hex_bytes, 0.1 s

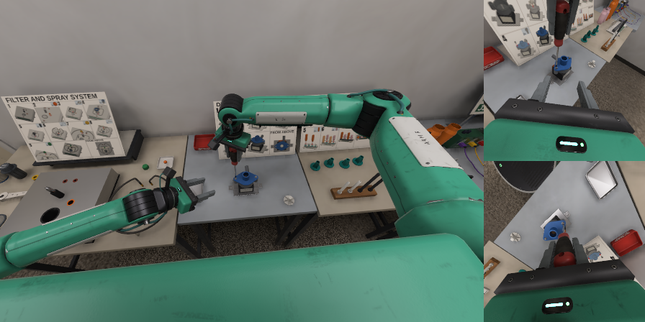R -29 518 415, -1 100 0, -90 -1 43, 33. L -124 545 298, 67 50 54, 64 -1 -77, 55. Base. Head -5 53. Camera 1619, 0 80 60, 100 0 0

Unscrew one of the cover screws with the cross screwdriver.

7EF7F78038057F9AA0FFF8008008008008008007F7800800800800800
